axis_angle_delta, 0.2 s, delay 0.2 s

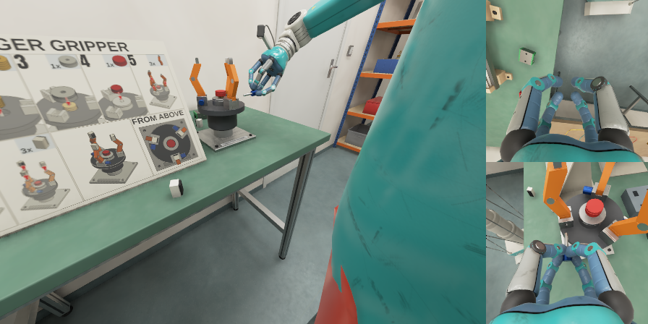R 417 -511 154, 25 69 -67, 43 -71 -57, 12, tips 0 -9 118, 4 0 117, 0 17 123, -16 0 122. L 449 393 242, -1 4 -100, -73 -68 -2, 23, tips 0 18 123, 18 0 123, 0 -18 123, -18 0 123. Base. Head -53 33. Camera 130 -71 237, 50 -67 -55, -80 -60 0

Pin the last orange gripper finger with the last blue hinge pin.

right position: 0.4 1.3 -1.7; rotation: 0.37 -0.51 0.78 9.0; gripper: 0.0; thumb: 0.0 0.3 -0.1; index: -0.3 0.0 -0.3; middle: 0.0 -1.9 -1.0; ring: 1.8 0.0 -1.0
left position: 0.0 0.0 0.0; gripper: 2.3; thumb: 0.0 0.1 0.0; index: 0.1 0.0 0.0; middle: 0.0 0.0 0.0; ring: 0.0 0.0 0.0
base: 0.0 0.0 0.0
head: 0.1 0.0
